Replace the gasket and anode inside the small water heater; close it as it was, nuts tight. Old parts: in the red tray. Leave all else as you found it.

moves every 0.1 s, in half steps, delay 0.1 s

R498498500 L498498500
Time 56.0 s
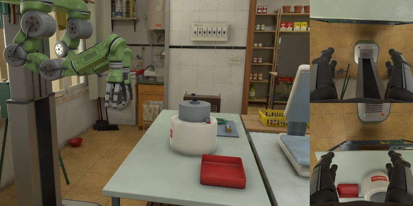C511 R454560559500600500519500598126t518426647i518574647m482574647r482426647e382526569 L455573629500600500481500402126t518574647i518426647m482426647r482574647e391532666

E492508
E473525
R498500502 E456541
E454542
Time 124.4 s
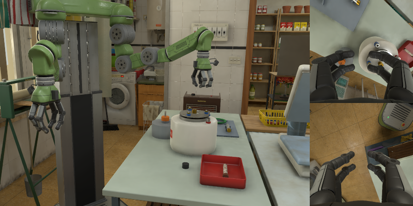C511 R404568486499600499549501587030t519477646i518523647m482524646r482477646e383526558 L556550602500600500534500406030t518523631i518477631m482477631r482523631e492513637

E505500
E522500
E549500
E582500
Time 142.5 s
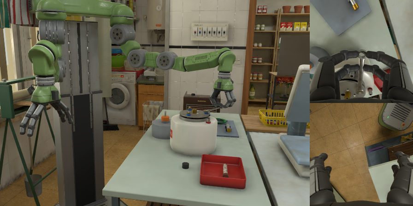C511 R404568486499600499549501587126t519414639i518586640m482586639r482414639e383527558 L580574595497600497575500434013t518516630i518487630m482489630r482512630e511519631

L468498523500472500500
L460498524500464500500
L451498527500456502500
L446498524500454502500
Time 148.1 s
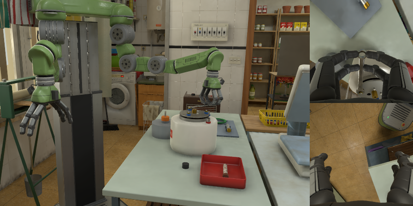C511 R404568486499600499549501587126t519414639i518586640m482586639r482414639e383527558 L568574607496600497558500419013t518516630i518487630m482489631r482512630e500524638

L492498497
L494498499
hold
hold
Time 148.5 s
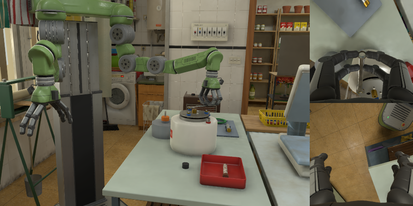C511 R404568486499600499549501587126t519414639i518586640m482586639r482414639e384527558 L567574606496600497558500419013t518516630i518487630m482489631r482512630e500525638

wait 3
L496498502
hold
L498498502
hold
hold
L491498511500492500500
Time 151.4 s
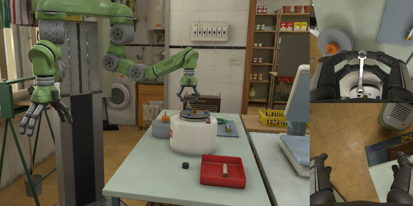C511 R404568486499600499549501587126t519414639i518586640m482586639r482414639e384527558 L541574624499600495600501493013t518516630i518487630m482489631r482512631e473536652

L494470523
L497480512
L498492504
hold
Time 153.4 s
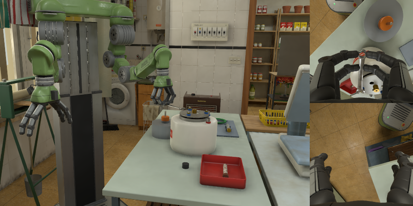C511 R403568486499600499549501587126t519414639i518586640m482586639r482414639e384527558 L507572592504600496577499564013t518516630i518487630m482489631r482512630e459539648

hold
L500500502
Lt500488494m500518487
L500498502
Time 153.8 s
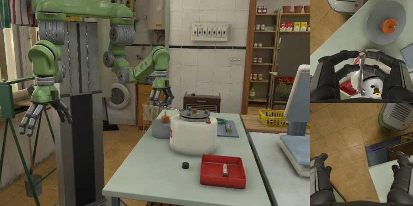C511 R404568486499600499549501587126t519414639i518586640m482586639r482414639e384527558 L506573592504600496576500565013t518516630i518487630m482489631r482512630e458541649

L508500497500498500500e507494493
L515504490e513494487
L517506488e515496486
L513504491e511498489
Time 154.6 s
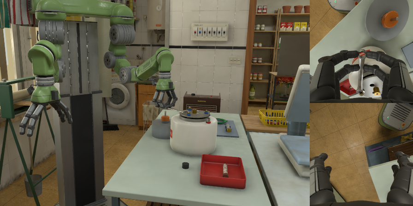C511 R403568486499600499549501587126t519414639i518586640m482586639r482414639e384527558 L510574589503600496576500565013t518516630i518487630m482489631r482512631e461540646

L495498494500494498500
L489498489500488498500
L482498482500480500500
L477498476498474500500
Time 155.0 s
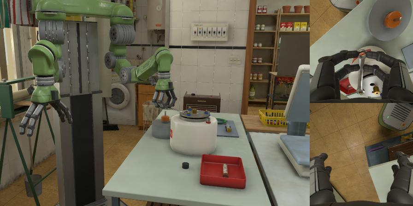C511 R403568486499600499549501587126t519414639i518586640m482586639r482414639e384527558 L509574587504600497571499570013t518516630i518487630m482489631r482512631e462540645

L477498470498470500500
L476500466500468500500
L481498468500468500500
L483498470498472500500
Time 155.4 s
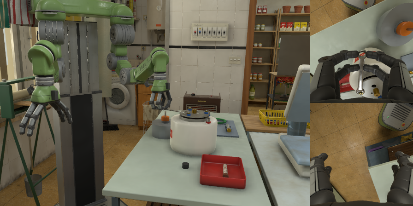C511 R403568486499600499549501587126t519414639i518586640m482586639r482414639e384527558 L504574579505600498551499586013t518516630i518487630m482489631r482512630e462541640

L488498477498480500500
L492498483498486500500
L497498492500492500500
L504498498
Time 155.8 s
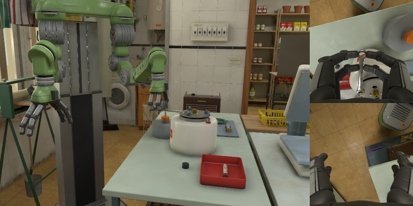C511 R403568486499600499549501587126t519414639i518586640m482586639r482414639e384527558 L502574575505600498541500591013t518516630i518487630m482490631r482512630e463542638

L508498501
L510498503
L510498503
L508498503
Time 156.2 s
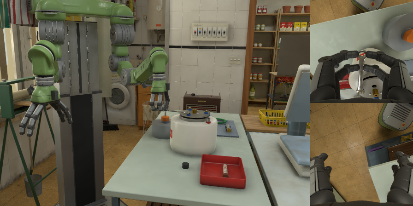C511 R403568486499600499549501587126t519414639i518586640m482586639r482414639e384527558 L504574574505600498540500592013t518516630i518487630m482489631r482512630e464541637

hold
hold
hold
L495498492500490500500
L492500483500482500500e502496484
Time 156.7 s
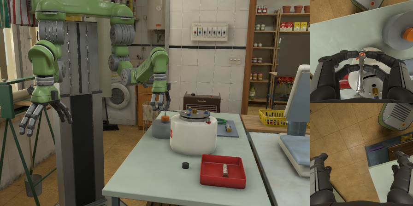C511 R403568486499600499549501587126t519414639i518586640m482586639r482414639e384527558 L505574574505600498540500592013t518516630i518487630m482489631r482512630e464541636

L492500477500478500500e502492482
L491498475498476500500e502492480
Re502502498 L493498473498476500500e504490481
L493498471498476500500i500518488r500481487e504488479
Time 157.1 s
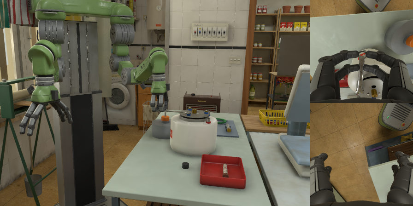C511 R403568486499600499549501587126t519414639i518586640m482586639r482414639e384527558 L503574569505600499525500597013t518516630i518487630m482489630r482512630e465539632

Re500502498 L495498470500474498500e506488477
Re500504498 L497498466500470498500e507488471
Re500504498 L498496458498464500500e510484465
L501496452498458500500e513486454
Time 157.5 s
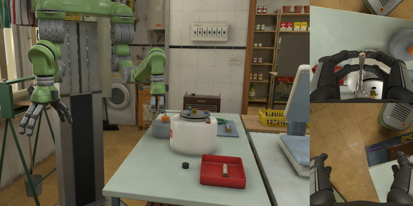C511 R403568486499600499549501587126t519414639i518586640m482586639r482414639e384527558 L502575564506600500508499600013t518516630i518487630m482489630r482512630e465538629

L507498447498454500500e517488450
Re500492500 L511498449498454500500e519490450
L515496452498454498500
L518498456500458498500
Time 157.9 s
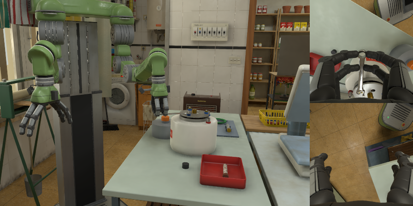C511 R403568486499600499549501587126t519414639i518586640m482586639r482414639e384527558 L503574551505600502471499596013t518516630i518487630m482489630r482512630e470534616

L515498466500468500500
L510496481498480500500
L500496496498496498500
L488498505498508498500
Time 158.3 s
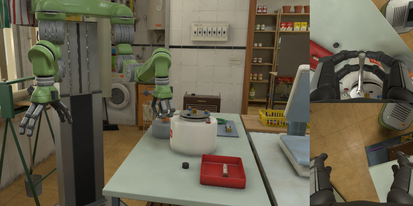C511 R403568486499600499549501587126t519414639i518586640m482586639r482414639e384527558 L506574544504600503451499587013t518516630i518487630m482489630r482512630e472533610

L480496498
L477494488
L480482486500502500500
L485472489
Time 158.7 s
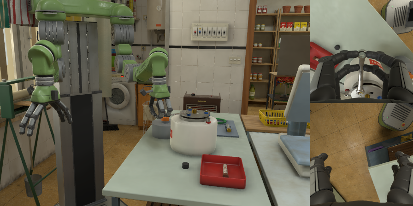C511 R403568486499600499549501587126t519414639i518586640m482586639r482414639e384527558 L502573543505600502455500589013t518516630i518487630m482489630r482512630e470532610

L491476495
hold
hold
hold
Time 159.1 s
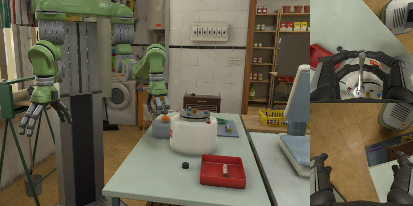C511 R403568486499600499549501587126t519414639i518586640m482586639r482414639e384527558 L500570541505600502455500590013t518516630i518487630m482489630r482512630e470530609

hold
hold
L502498504
hold
L502498504
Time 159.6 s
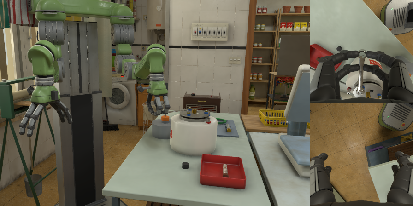C511 R403568486499600499549501587126t519414639i518586640m482586639r482414639e384527558 L501570541505600502455500590013t518516630i518487630m482489630r482512630e470530609

hold
hold
hold
L524498514500506500500
L551498527500514500500
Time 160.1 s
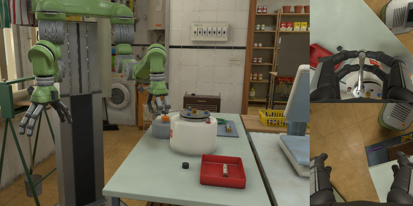C511 R403568486499600499549501587126t519414639i518586640m482586639r482414639e384527558 L501570542505600502456500590013t518516630i518487630m482489630r482512630e470530609

L577498540500522500500
L594498553500526500500
L605498566500530500500
L608498573500534500500
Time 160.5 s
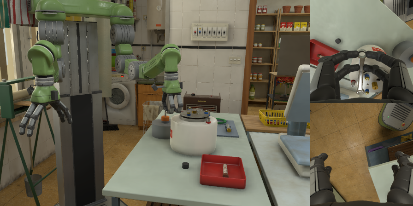C511 R403568486499600499549501587126t519414639i518586640m482586639r482414639e384527558 L522570552505600501474500597013t518516630i518487630m482489630r482512630e479530614

L607498581502534498500
L604498588502534498500
L598498592500534500500
Re502502498 L592498597500534500500t500488492e541486542
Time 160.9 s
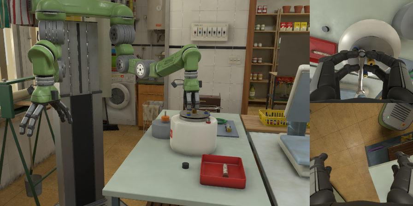C511 R403568486499600499549501587126t519414639i518586640m482586639r482414639e383527558 L542570568505600500497500600013t518516630i518487630m482489630r482512630e486529620

Re502504498 L587498602500534498500e537484542
L584498608502536498500
L576500613502536500500
L570496615500534500500
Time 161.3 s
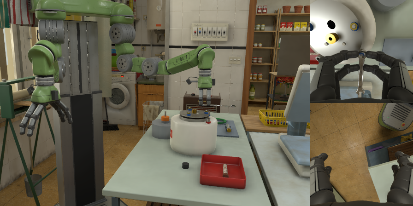C511 R404568486499600499549501587126t519414639i518586640m482586639r482414639e384527558 L562570593504600499526500597013t518516630i518487630m482489630r482512630e495525632

L563498620500534498500
L559498625502534498500
L549502626502534500500
L543508628502534500500
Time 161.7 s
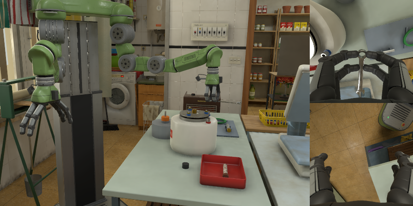C511 R404568486499600499549501587126t519414639i518586640m482586639r482414639e384527558 L575571619503600498549500587013t518516630i518487630m482489630r482512630e501524643

L535518629502534498500
L529524630502534498500
L521528630500534500500
L513530629500532500500
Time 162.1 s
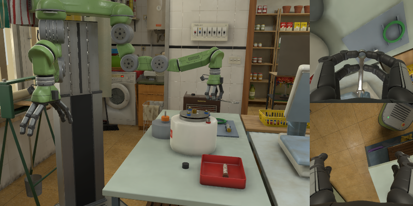C511 R404568486499600499549501587126t519414639i518586640m482586639r482414639e384527558 L582575643503600497567500574013t518516630i518487630m482489630r482512630e504524652

L505532630502532498500
L501532631502532498500
L493530631502532498500
L487530632502534498500
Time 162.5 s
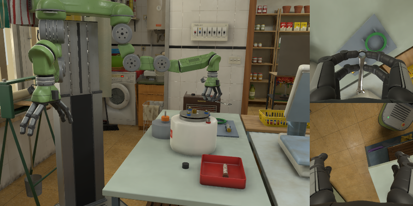C511 R404568486499600499549501587126t519414639i518586640m482586639r482414639e384527558 L583583675502600497585500553013t518516630i518487630m482489630r482512630e505525667

L479532631502534500500
L473532629502532500500
L465530628502532498500
L459530625502532498500
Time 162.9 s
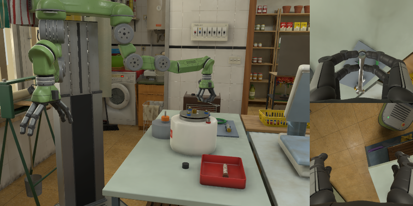C511 R404568486499600499549501587126t519414639i518586640m482586639r482414639e384527558 L578591702502600497595500531013t518516630i518487630m482489630r482512630e504525679

L453532626502532500500
L448530622502534500500e488508556
L440532619502534500500e481512554
L435530613502532500500e479508552
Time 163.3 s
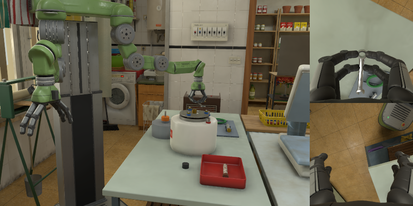C511 R404568486499600499549501587126t519414639i518586640m482586639r482414639e384528557 L567598729501600497600500506013t518516630i518487630m482489630r482512630e501527691

L434526603502530500500e481502548
L439524587500526500500
L449518568500520500500
L461512548502514500500
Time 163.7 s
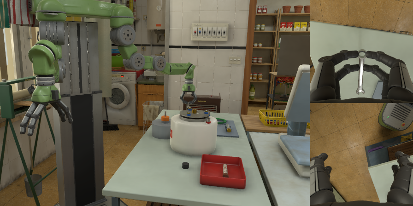C511 R404567486499600499549501587126t519414639i518586640m482586639r482414639e384528557 L555604748500600496599500487013t518516630i518487630m482489630r482512630e497527701

L478506524502508500500
hold
hold
hold
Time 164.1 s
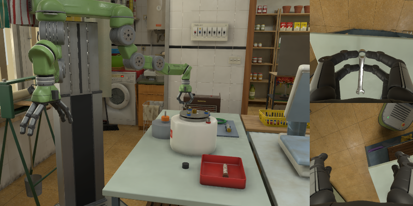C511 R404568486499600499549501587126t519414639i518586640m482586639r482414639e384528557 L552605751500600497599500483013t518516630i518487630m482489630r482512630e496527702

hold
hold
L496496498
hold
hold
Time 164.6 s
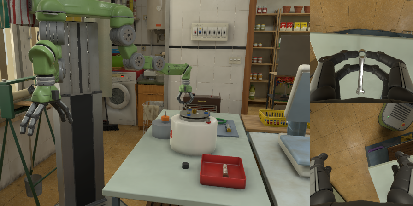C511 R404568486499600499549501587126t519414639i518586640m482586639r482414639e384528557 L552605751500600497599500484013t518516630i518487630m482489630r482512630e496527702

hold
L513502493498502500500
L529510485498506500500
L523522488
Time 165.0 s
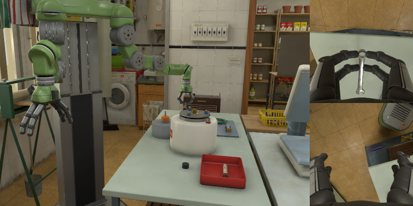C511 R404568486499600499549501587126t519414639i518586640m482586639r482414639e384528557 L555606749499600497598500482013t518516630i518487630m482489630r482512630e499526702

L510532495
L502538498500500498500
L498538500
L496534500
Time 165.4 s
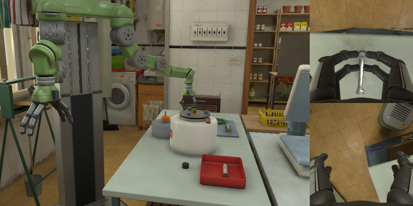C511 R404568486499600499549501587126t519414639i518586640m482586639r482414639e384528557 L557614748500600497598500481013t518516630i518487630m482489630r482512630e501528703

L496530500
L498526500
L498520500
hold
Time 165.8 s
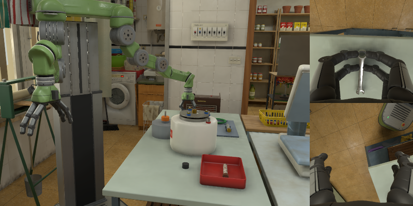C511 R404568486499600499549501587126t519414639i518586640m482586639r482414639e384528557 L557620749500600497598500481013t518516630i518487630m482489630r482512630e502529704

L496500500
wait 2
Lt500493496i500510495m500510495r500490495
Lt500499500i500501500m500501500r500499500
Lt500501500i500499500m500499500r500501500
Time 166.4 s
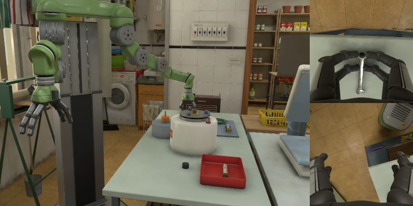C511 R404568486499600499549501587126t519414639i518586640m482586639r482414639e384528557 L557620749500600497598499481013t518516630i518487630m482489630r482512630e502529704

Lt500502500i500498500m500498500r500502500
Lt500502500i500498500m500497500r500503500
Lt500503500i500498500m500497500r500503500
L498500500t500508500i500491500m500489500r500511500
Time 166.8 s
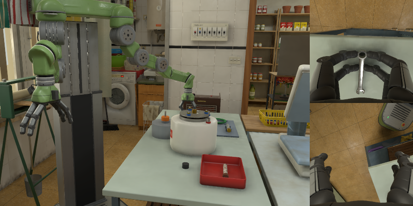C511 R404568486499600499549501587126t519414639i518586640m482586639r482414639e384528557 L557620749500600497598499481018t518519630i518484630m482487631r482514631e502529704

Lt500509500i500490500r500509500
Lt500508500i500490500
Lt500505501i500493501m500497500r500502500
hold
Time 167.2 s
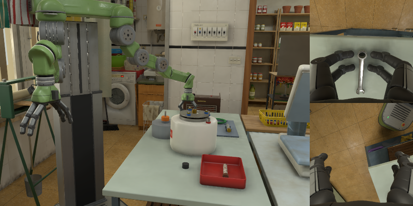C511 R404568486499600499549501587126t519414639i518586640m482586639r482414639e384528557 L557620749500600497598499481036t518527630i518475630m482477631r482523631e502529705

Lt500503501i500500501
Lt500496501i500502501
Lt500491498i500506498m500506497r500493497
Lt500486496i500513495m500514494r500486494
Lt500485494i500518491m500519490r500481490
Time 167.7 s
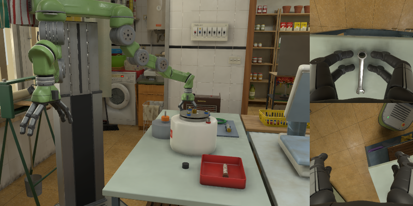C511 R404568486499600499549501587126t519414639i518586640m482586639r482414639e384528557 L557620749500600497598500481029t518523630i518478629m482480629r482520629e502529704

Lt500503502i500497502m500495502r500506502
Lm500489505r500511505
Lt500509503i500490505m500487505r500513505
Li500495502m500494502r500506502
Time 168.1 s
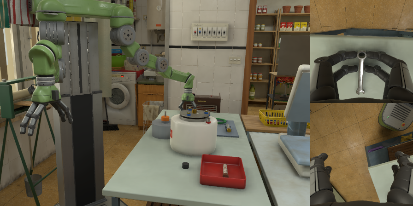C511 R404568486499600499549501587126t519414639i518586640m482586639r482414639e384528557 L557620749500600497598499481026t518521630i518479630m482480630r482520630e502529705

L498488500t500503501i500498501r500501500
L498466500t500501502m500501500
L502446496500502500500t500499500e488500485
L505438485500504500500t500498499
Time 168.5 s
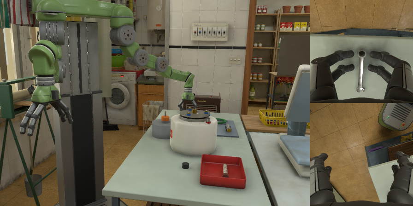C511 R404567486499600499549501587126t519414639i518586640m482586639r482414639e384528557 L557616749500600497598499481033t518525632i518476631m482477631r482523630e500529703

L516444462500512500500t500498499i500501500
L533454432498520502500
L546462403496528504500
L551466386496532504500
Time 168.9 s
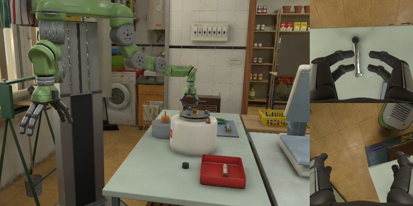C511 R403568486499600499549501587126t519414639i518586640m482586639r482414639e384528557 L561606741499600497596500473030t518523631i518477631m482477631r482523630e501529698

L548466376498536502500
L539466371496536502500
L531464372496536502500
L525464373496536502500
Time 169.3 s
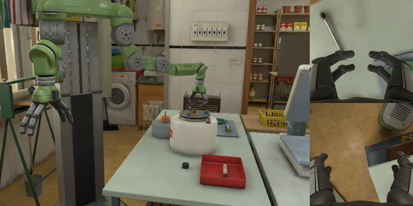C511 R404568486499600499549501587126t519414639i518586640m482586639r482414639e384528557 L573598711496600496584502446030t518523631i518477631m482477631r482523630e505527682

L517464372496536502500
L511466372496536504500
L505466371496536504500
L497466372496536504500
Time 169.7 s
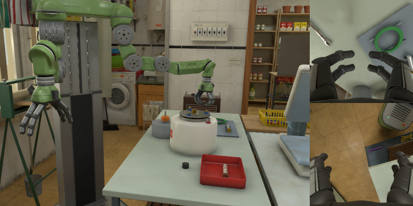C511 R404568486499600499549501587126t519414639i518586640m482586639r482414639e384528557 L576591684492600496567502426030t518523631i518477631m482477631r482523630e505525670

L489466374496534502500e494494444
L483464375496534502500e492494446
L477464376496536502500
L469464378496536504500
